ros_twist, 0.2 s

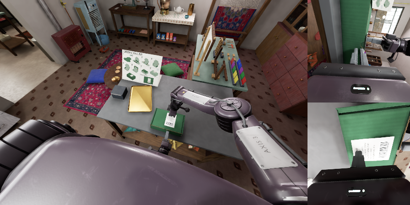R 522 22 868, 0 5 -100, -100 -4 0, 0. L 374 10 845, 98 4 -21, 21 2 98, 6. Base. Head 20 56. Camera 119 25 1604, 53 19 -83, 34 -94 0

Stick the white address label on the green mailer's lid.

right_twist: {linear: {x: -0.035, y: -0.002, z: -0.005}, angular: {x: 0.00, y: 0.00, z: 0.00}}
right_gripper: {position: 0.000}
left_twist: {linear: {x: 0.031, y: 0.002, z: -0.061}, angular: {x: 0.00, y: 0.00, z: 0.00}}
left_gripper: {position: 0.008}
cmd_vel: {linear: {x: 0.000, y: 0.000}, angular: {z: 0.00}}
head: {pan: 0.00, tilt: 0.00}
